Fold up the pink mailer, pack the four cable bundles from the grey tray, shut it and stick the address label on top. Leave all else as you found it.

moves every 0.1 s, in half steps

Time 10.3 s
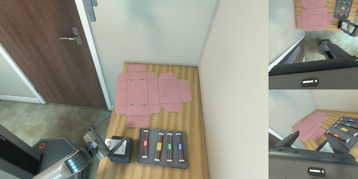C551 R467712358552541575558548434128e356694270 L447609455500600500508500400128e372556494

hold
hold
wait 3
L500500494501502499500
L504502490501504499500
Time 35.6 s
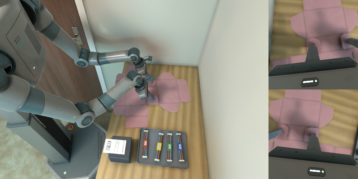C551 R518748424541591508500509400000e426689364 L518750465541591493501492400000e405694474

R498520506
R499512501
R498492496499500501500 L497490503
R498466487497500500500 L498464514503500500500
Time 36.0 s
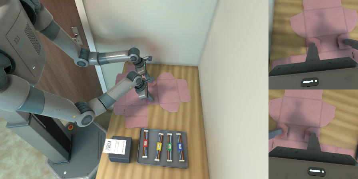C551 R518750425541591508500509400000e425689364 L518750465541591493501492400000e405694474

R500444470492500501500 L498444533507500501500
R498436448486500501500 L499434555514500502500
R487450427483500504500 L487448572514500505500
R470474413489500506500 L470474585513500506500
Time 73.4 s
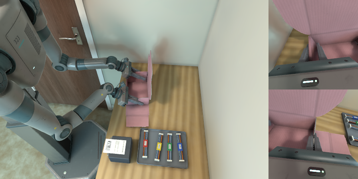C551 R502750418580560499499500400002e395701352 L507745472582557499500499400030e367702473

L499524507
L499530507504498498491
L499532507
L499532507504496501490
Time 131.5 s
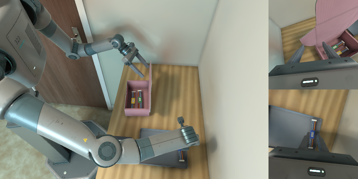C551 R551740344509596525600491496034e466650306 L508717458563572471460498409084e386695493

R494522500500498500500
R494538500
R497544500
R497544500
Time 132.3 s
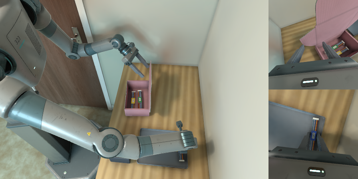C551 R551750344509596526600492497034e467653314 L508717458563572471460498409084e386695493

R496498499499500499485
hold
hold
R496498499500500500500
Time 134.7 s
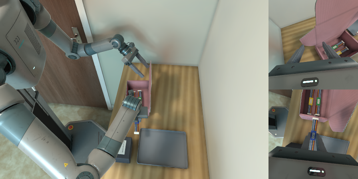C551 R491727377504597526600497496023e448658285 L508717458563572471460498409084e386695493

R471500648500500503500
R481498651500500503500
R485500653
R485500650
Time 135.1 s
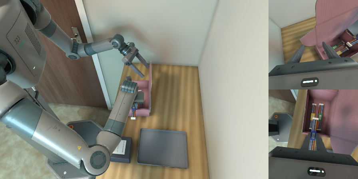C551 R487727400502597526600499496023e454664304 L508717458563572471460498409084e386695493

R486498645501500501500
R488498623
R490498593501502501500
R494498556
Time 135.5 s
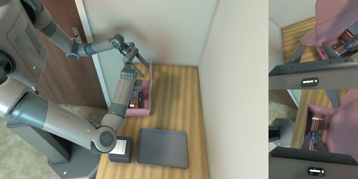C551 R486727421501597526600500496023e458666323 L508717458563572471460498409084e386695493

hold
R498498509500500500500
R497498500
hold
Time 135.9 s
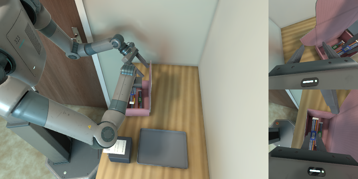C551 R485727424501597526600500495023e458667326 L508717458563572471460498409084e386695493

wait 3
R498498496
hold
hold
R500498497
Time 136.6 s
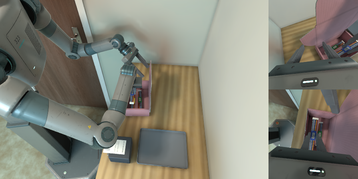C551 R485727424501597526600500495023e458667326 L508717458563572471460498409084e386695493

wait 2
R499512499
R497530500
R496560502
R496580504
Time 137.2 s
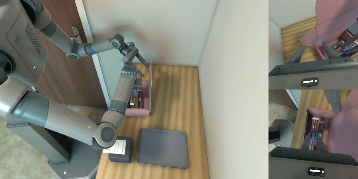C551 R485731424501597526600500495023e457668326 L508717458563572471460498409084e386695493

R497582503
R499572501
R497556500
R499544499500498500510
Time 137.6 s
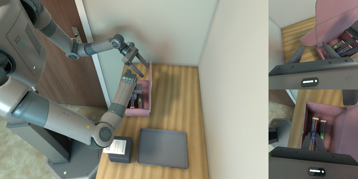C551 R485743425501597526600500495023e454672328 L508717458563572471460498409084e386695493

R500526500
hold
R499504499
R499498499
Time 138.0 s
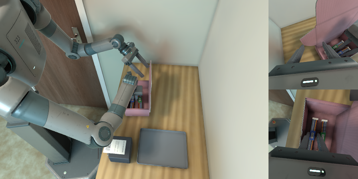C551 R485747425500597526600501496033e453673329 L508717458563572471460498409084e386695493

R499480499
R499456499
R499418499e528472487
R498388493501500499511 L499498501
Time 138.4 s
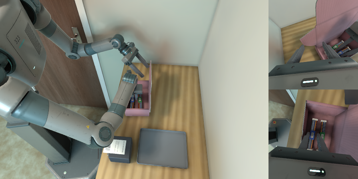C551 R485742425501597526600500496033e454671328 L508717458563572471460498409084e386695493

R507376468 L502498507500502500500
R512378438503500500500 L508496515501504499500
R518388410504500501500 L520496507500508497500
R520394395506500502500 L534496495500510497500
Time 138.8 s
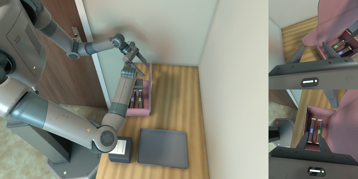C551 R487723418501596527600500496044e459665319 L509717460563572470458499409084e387694495

R521396388506500502500 L538498481500510497500
R524400388506500502500 L535500475e540496482
R536404387506500502500 L523498480
R550416392506500502500 L511498488
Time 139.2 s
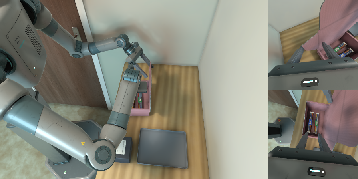C551 R491708401501595530600501496044e460656302 L515717457562571467454499411084e392693494

R576438402506500502500
R596462419506500502500
R597484442
R580496461504500501500
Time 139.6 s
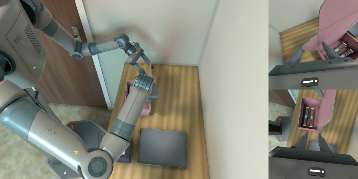C551 R504700387499594533600502496044e460649293 L516717457562571467454499411084e393693493

R551498478
hold
hold
hold
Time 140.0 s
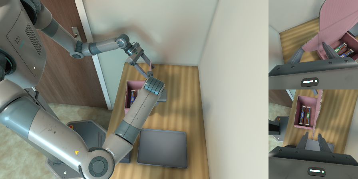C551 R511700384499594534600503496044e461648293 L516717457562571467454499411084e393693493

hold
hold
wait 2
R497498503
hold
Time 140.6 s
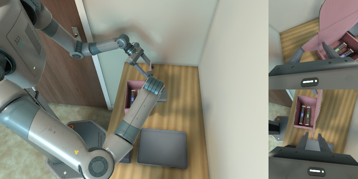C551 R511700384499594534600503496044e461648293 L516717457562571467454499411084e393693493

hold
R499500501
hold
hold
R498538514500500503496 L500498497500500503500
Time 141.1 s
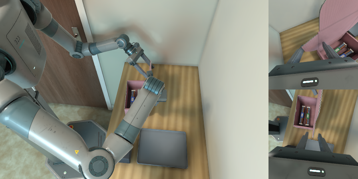C551 R511701385499594534600503496044e461648294 L516717457562571467454499411084e393693493

R499570528 L502498494500500506500
R498576530499500504500 L502498491
R497552521500502503460 L498498493
R494522510500516500500 L487498494
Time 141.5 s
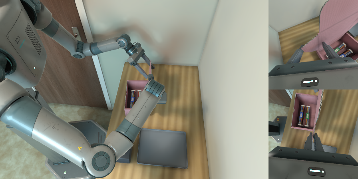C551 R511711389497594534600505495002e461652298 L516717456560573467454498411084e395693493

R486506504499532499500 L477496496
R480504504499544499500 L470496495
R479504506497552500500 L467496492
R479504508499554501500 L468496491
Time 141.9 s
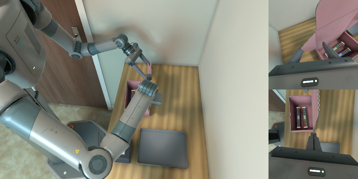C551 R509711389506594533596504473002e458655297 L512717455561573468454498411084e392693493

R479504508497556503500 L467496489
R479504511497556503500 L469498486500496500500
R479504511497556503500 L472498486500492500497
R480504514496556502500 L478498486500486500497
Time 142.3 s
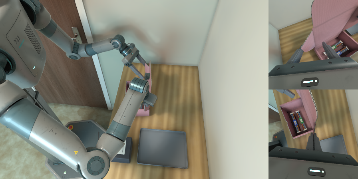C551 R506710390515595529584503446002e455659297 L508717455562572469457498410082e388695493

R482504514499552501500 L481498488500484500497
R485504511499538501500
hold
L497498497500498500500
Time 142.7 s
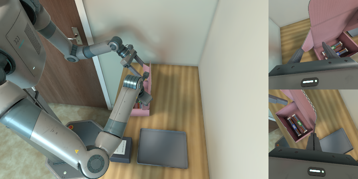C551 R505710391520595525572503431002e454662300 L506717454564573473463498407082e385697489

hold
hold
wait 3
R492504506499516501500 L494498498501494499491
R487504512499532501500 L491498495501486499481
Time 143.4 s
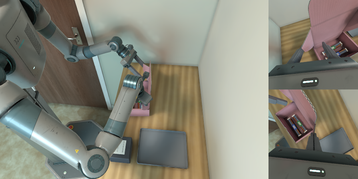C551 R505710392521595524571503429002e454662301 L506717454564573474464499407076e385697488

R484504515499546499500 L487498491500482497500
R481504518499552499500 L487498491500480497490
R483504519499554499500 L487498494500478497500
R484504521499554499500 L487498494501478496488
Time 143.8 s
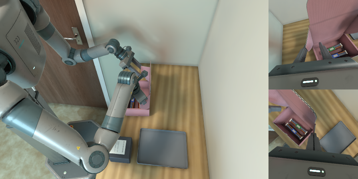C551 R503710394528595517550501413002e452667306 L504717453567572481473499404053e381699482

R487504521499554501500e498526557 L490498494501478496500
R487504521499552501500 L491498492501478496487
R490504520500554500500 L493498493500478497500
R490504520500554500500 L493498496500478497484
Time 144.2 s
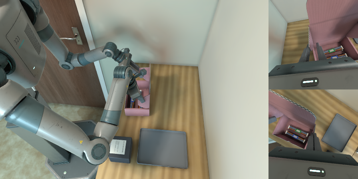C551 R501711396533594508523500403002e451671315 L503717452570571489484500401028e378701474

R493504520500554500500 L494498495500476497500
R491506519500550497500 L493500493500474494488
R484512515500538484500 L487506494499478483500
R472518510500522470500 L481512494498486469500
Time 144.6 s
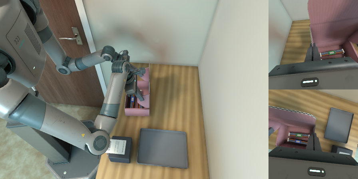C551 R501711399536593498496500400002e449675325 L502717451573568498498500400002e375702465

R465524506499510459500 L474518496497494458500
R460528502499502453500 L472520499497500452500
R462530501497498452500e450532472 L472522499498504451500
R465532501496494454500e454526467 L475522502500508449500
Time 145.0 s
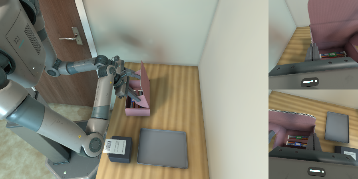C551 R496714400558581496492501400002e442681322 L499720451587549500500499400002e357702463

R469530496493486459500e465516464 L479520503502510456500
R474526493491480468538 L482516503504512466500
R481516491489476482500 L487508502503510479500
R484502491490478491500
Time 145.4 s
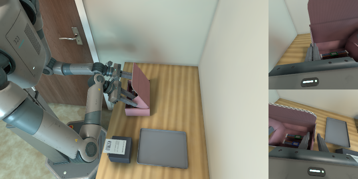C551 R492718399573568498500497400040e437683317 L496723452595530495495500400002e348701466

R474480490489478498500
R459460486487478499514
R457436470483472501500e523468453
R465418455482466503500e536450435
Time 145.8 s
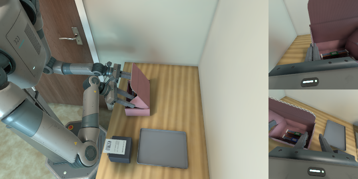C551 R487714397574567503513491401054e438681311 L496723452596528494494501400002e347700467

R487406446478462504500e552430423
R509402447476460506500e561418425
R533400468475458504500e572410446
R551400494475458504500e582406471
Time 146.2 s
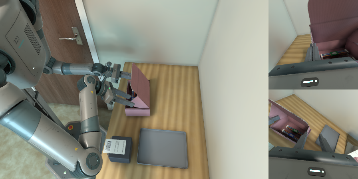C551 R487700390571570510533480408054e447669300 L496724452596528494494501400002e347700467

R556408528475458504500e587412505
R551422553475458504500e586420533
R539442583475458504500e582434562
R526460600475458504500
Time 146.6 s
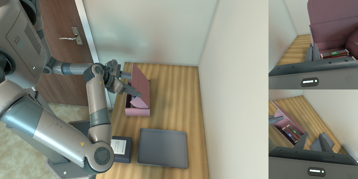C551 R495687395566573516553469421053e460657303 L496724452596528494494500400002e347700467

R515472622476458506500
R509484638479458506500
R508494651482458505500 L496498480510508498500
R511500648480460504500e544464622
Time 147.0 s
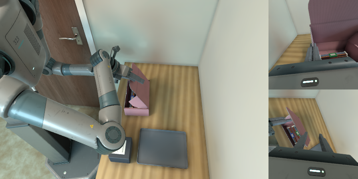C551 R498684413560578520570461440054e470650319 L496724452596528495495498400002e347701465

R507494637478460504500
R502492627478460504500 L497496500
R501492605482466503500
R499492579487474502500
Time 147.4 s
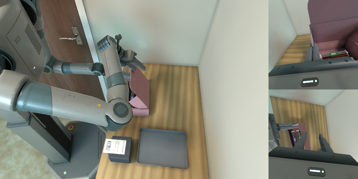C551 R499683434553582522582457461054e475643337 L496724452596528493493501400002e347700468

R499494547493484502500
hold
hold
hold
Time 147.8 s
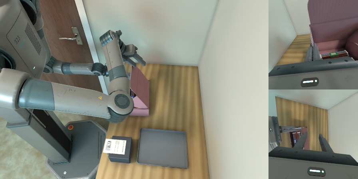C551 R499683440551583523584457469054e476641342 L496724452596528493493500400002e347700468

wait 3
R498498496 L500498497
hold
L501496496
hold
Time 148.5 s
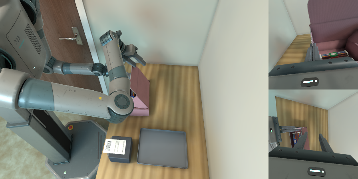C551 R499683440551583523584457469054e476641342 L496724452596528493493500400002e347700468

hold
hold
R487506502492488501500
R476512509486476501500
R466518515479466500500
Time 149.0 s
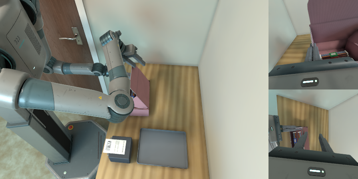C551 R498683440550584522586456474054e477641343 L496724452596528493493500400002e347700467

R460524515479462500500
R457534513483470501500
R457544507
R463554502496492504500
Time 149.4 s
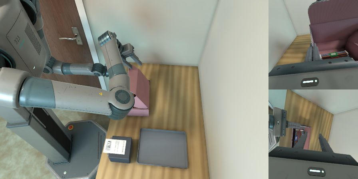C551 R493688443546586522588454493053e477639345 L496724452596527493493500400002e347700467

R470560500500496506500e486530495
R481564497501498508500
R491564498501500511500
R500558497501500514500
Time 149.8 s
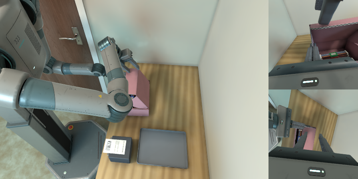C551 R490696443543587523590457494053e475644344 L496724452596527494493501400002e347700467

R503552497501500517500
R503542497501500520500
R500534497501500520500 L499498499503500500528
L492500501504506498500
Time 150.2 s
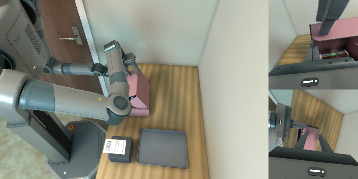C551 R491703443535591523594465494053e474646343 L496724452596527493493501400004e347700467

L478506504503512500500
R497508497502502504500 L442518508493508507500
L415526515481502518500
L416526535473496527500
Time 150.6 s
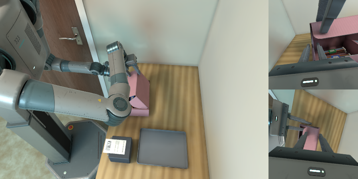C551 R490705443532592524595469494054e473647342 L490726453595530489489498401030e342698474

R500500497 L441522555472494531500
L481520552479496530500
L511522533486498525500
L521532513493500517500
